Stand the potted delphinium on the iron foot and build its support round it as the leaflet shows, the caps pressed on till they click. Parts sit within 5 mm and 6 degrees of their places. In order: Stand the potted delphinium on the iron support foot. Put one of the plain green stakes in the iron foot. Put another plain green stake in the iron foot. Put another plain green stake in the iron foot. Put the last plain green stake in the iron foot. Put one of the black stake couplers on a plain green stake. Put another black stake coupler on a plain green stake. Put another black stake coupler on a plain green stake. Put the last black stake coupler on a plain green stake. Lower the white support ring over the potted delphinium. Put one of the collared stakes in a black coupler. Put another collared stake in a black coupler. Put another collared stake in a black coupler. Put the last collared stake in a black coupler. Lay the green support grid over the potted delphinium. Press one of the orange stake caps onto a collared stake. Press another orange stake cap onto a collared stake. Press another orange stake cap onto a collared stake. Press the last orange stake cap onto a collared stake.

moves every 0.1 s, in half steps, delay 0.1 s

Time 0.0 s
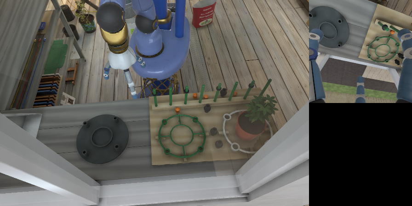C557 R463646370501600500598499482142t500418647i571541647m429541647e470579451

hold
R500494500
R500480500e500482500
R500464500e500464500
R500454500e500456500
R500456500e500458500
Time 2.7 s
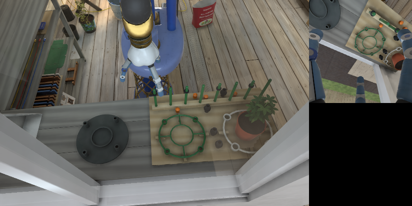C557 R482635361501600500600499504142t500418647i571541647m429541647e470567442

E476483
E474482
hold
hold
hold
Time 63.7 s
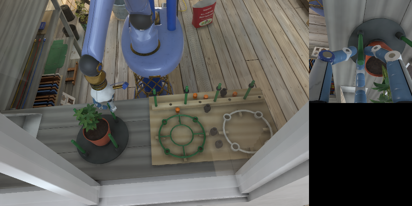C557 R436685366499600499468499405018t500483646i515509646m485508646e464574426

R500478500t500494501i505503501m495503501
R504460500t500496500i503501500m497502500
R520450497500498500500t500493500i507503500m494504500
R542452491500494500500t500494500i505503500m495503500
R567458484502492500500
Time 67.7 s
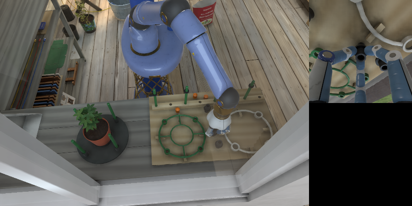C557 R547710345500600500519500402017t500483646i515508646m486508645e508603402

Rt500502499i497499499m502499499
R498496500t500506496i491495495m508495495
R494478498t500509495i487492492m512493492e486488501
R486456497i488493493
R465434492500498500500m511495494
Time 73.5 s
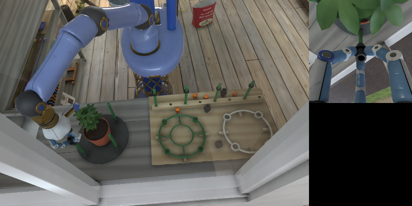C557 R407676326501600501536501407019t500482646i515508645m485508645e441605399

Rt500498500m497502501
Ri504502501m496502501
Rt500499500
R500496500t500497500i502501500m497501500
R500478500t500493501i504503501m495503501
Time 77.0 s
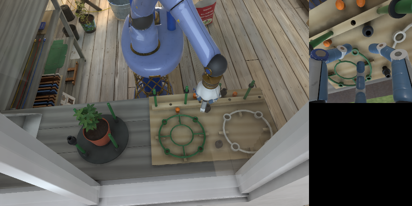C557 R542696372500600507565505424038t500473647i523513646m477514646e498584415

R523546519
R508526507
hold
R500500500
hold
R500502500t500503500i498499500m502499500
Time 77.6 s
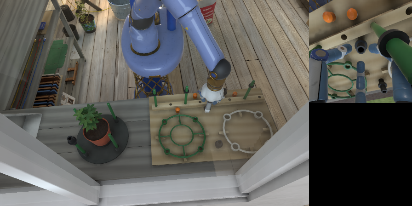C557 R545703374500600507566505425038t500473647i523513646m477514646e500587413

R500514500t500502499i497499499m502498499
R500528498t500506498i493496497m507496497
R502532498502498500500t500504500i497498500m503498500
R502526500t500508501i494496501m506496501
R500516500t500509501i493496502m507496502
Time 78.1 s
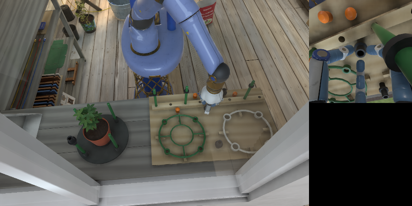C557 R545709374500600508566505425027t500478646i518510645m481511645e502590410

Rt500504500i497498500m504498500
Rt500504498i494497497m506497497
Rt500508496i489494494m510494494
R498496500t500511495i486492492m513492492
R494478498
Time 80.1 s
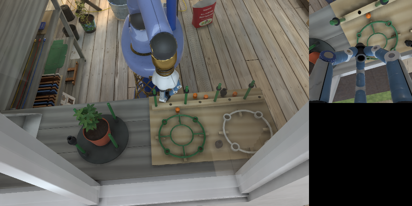C557 R492662363501600507566504425015t500485646i514508646m486508645e474570434

R392482503
R390484503
R392484503
R392482503
R392482503
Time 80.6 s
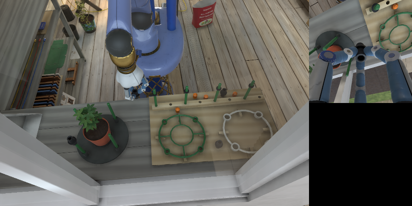C557 R462657363501600507566504425015t500485646i514508646m486508645e468569436

R392484503i489491494
R392484501
R392484503
R392484503
R392484503
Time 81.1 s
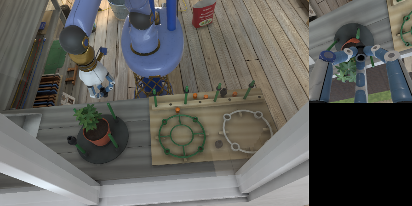C557 R433653364501600507566505425015t500485646i514507646m486508645e460571433

R392486503
R396494498
R405522490
R421550483m509493495
R451560483
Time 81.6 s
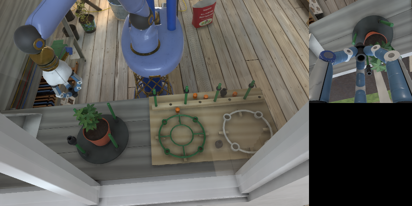C557 R406654363501600508566505425015t500485646i514507646m486508645e448578424

R479554487
R498532494
hold
hold
hold
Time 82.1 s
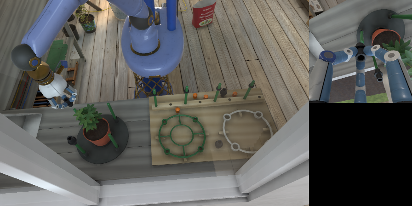C557 R401663361501600507566505425015t500485646i514507646m486508645e446581421

R500512502492502497500
R500524502486502493500
R500526504486500493500
R502524502488498495500
R502522502e489500511
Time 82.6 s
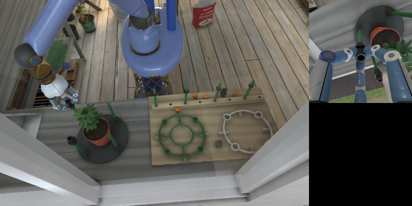C557 R401668361505600499566496425015t500485646i514507646m486508645e445580424

R500520502m508493496
R500524500
R500528500
R500526500
R500518500
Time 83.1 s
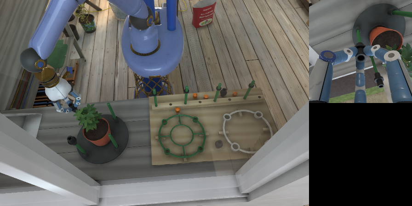C557 R401675361505600497566494425015t500485646i514507646m486507646e443581424

R500510500
hold
hold
hold
Rt500506497i494495497m504497498
Rt500501500i499500500m501500500
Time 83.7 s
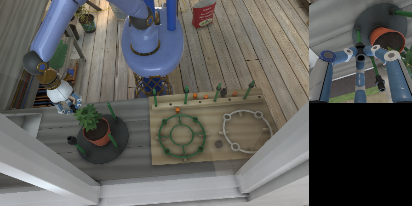C557 R401676361505600497566494425015t500485646i514507646m486507646e443581424

Rt500499500i501501500m499500500
Rt500498500i502501500m498501500
Rt500498500i502501500m497501500
Rt500497500i503501500m497502500
Rt500496500i503502500m495502501
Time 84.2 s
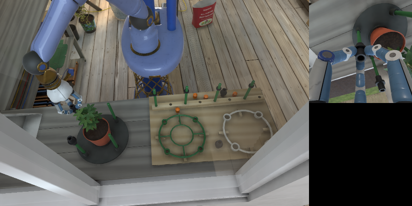C557 R401676361505600497566494425019t500483646i516508646m485508645e443581424

Rt500496500i502501500m495502501
Rt500496500m498501501
hold
R500488500t500492500i505503500m496503500
R500468500t500492500i505504500m496503500
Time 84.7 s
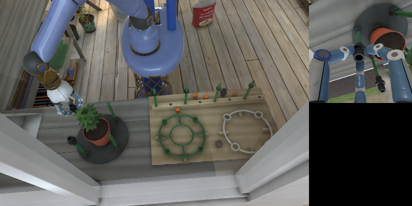C557 R401676361505600497566494425027t500478646i519510646m481510646e443581424

R508446503t500495500
R523430513500502500500t500500501
R543424515
R561424512502502500500
R578436505502504500500m500501500
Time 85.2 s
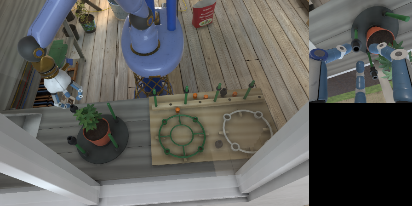C557 R408660364505600496565494424038t500472647i523513646m477513646e451574431

R594456496502504500500
R602480490502504500500
R601502482502504500500
R603514476502504500500
R605522473
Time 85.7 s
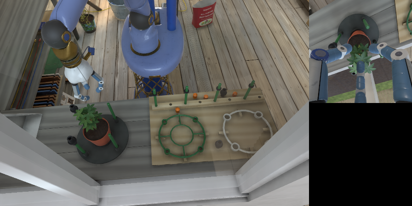C557 R433653361504600497562496422038t500473647i523513646m477514646e461570436

R601524474500502500500
R601524474500502500500
R601524474500504500500
R603524474
R601524476500502500500
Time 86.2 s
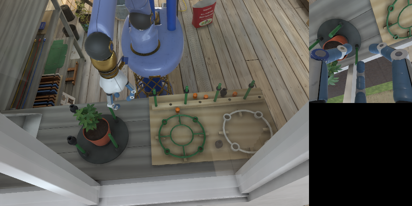C557 R461660354503600498560497420038t500473647i523513646m477514646e467571432

R601524476500502500500
R601524474500504500500
R599524474
R601524474500502500500
R601524474500502500500
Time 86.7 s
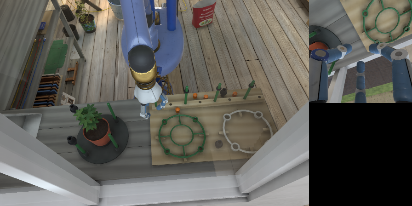C557 R488666347502600499558498419038t500473647i523513646m477514646e475575422

R601524474500504500500
R601526474
R599530474498504500500
R597534474498504500500
R595542474
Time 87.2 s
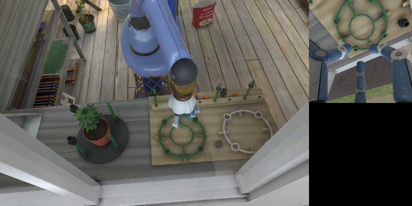C557 R516674340500600500555499417038t500473647i523513646m477514646e487585410

R591548474500502498500
R587554475
R584560473498502500500
R580566473498504500500
R573568475
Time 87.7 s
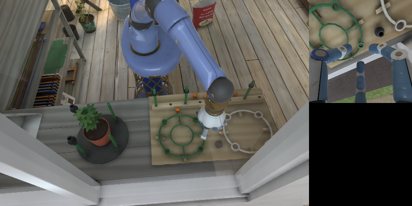C557 R540688334500600500553500415038t500473647i523513646m477514646e502602399

R555564481500502500500
R535558486
R516540493
R502518498498500498500
hold
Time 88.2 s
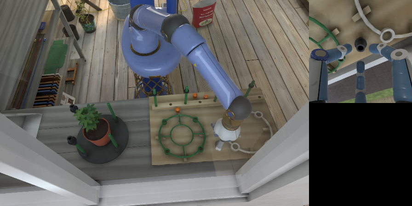C557 R551703330499600501552501415038t500473647i523513646m477514646e508615395

hold
hold
R500514500t500501500m500499500
R500530500t500504499i496498499m504497499
R500534500t500502500i499499500m501499500
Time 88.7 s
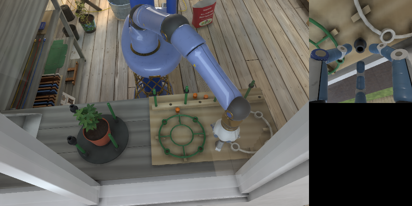C557 R551705330500600500552500415038t500473647i523513646m477513646e508616394

R500528500t500507500i495497500m506497500
R498516500t500511501i491495501m509495501
Rt500511500m510495500
Rt500505500m504497500
Ri499499499m503498499
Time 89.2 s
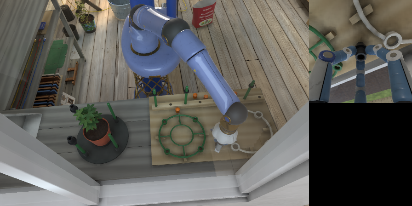C557 R551710330500600500552500415018t500485647i516509647m485509647e509618394

R500496500t500505497i494496496m506496496
R498478500t500510496i489494494m512494494
R490458501500502500500t500512494i485492492m514492492
R466438502500504500500
R442430504500506500500
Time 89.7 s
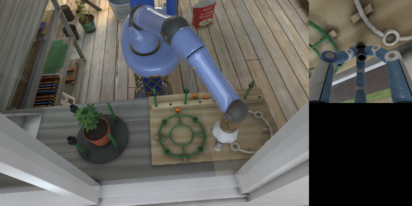C557 R549704330500600500551500414015t500486646i515508646m487508646e506612395

R424430503500508500500
R416438503500508500500
R412440503502508500500
R412442503502508500500
R412442503500508502500
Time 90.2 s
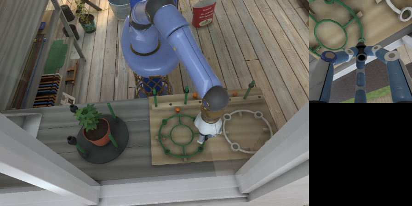C557 R528686331501600499545499411014t500487646i514509646m487508646e492595401

R410440504500508502500
R412440503502508502500
R412442501502508500500
R414442503502508500500
R412442503502508502500
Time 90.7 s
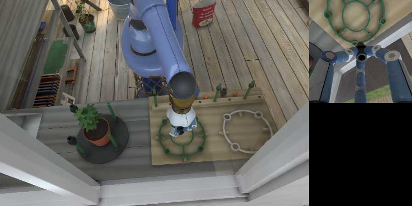C557 R504670331501600499538499408014t500487646i514509646m487508646e481586408

R412442503500508502500
R412444501500508500500
R410444504502508500500
R410448504502508502500
R406460502500510502500
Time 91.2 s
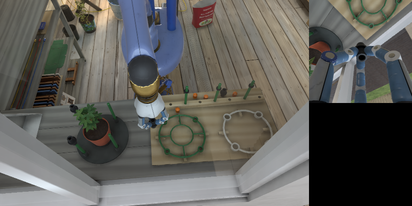C557 R480655332501600500531499405014t500487646i514509646m487508646e472581413

R400474500500512500500
R398496498500510500500
R400516496500508502500
R404534496500506502500
R414546495500506500500
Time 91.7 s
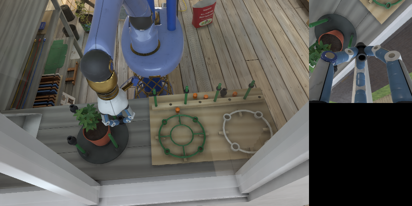C557 R453653332500600499523499403014t500487646i514509646m487508646e463583412

R438550496500506500500
R466544498
R486526501
hold
hold
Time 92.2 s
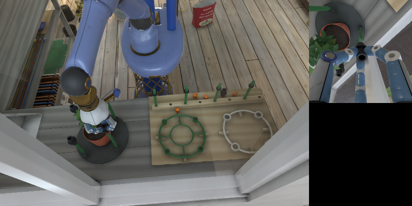C557 R441663331500600500520500402014t500487646i514509646m487508646e459586410

hold
R500514500498500500500
R500528502494500498500
R500532502494500496500
R500526502494500496500
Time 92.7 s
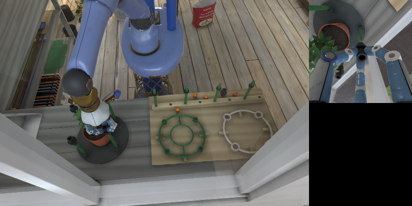C557 R441667331501600497520497402014t500487646i514509646m487508646e459585410

R500522502i486491492m513494493
R500518500
R500522500
R500528500
R500524500
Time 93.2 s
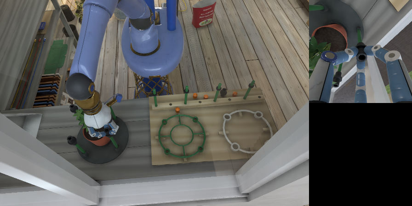C557 R441673331502600495520495402014t500487646i515508646m487508646e458586410

R500516500
R500508500
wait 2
Rt500505498i492496497m506496498
Rt500501500i499500500m501500500
Rt500499500i501500500m499501500
